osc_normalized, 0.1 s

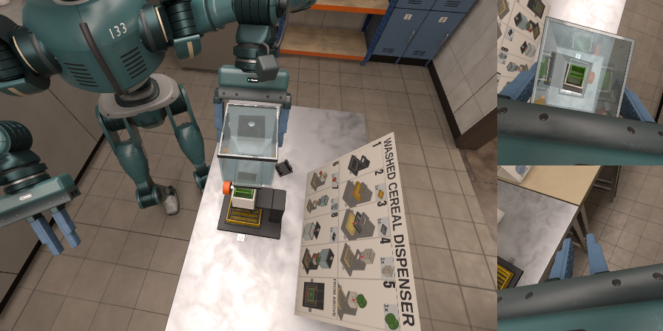R 530 -139 257, 74 7 -67, 9 -100 0, 20. L 496 246 359, 43 -23 -87, -44 -90 2, 100. Base. Camera 746 146 708, -48 19 -86, 36 93 0

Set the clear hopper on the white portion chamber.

[0.000, 0.000, 0.000, 0.000, 0.000, 0.000, 0.64, 0.010, -0.023, -0.034, -0.002, 0.001, -0.030, -0.63, 0.000, 0.000, 0.000]
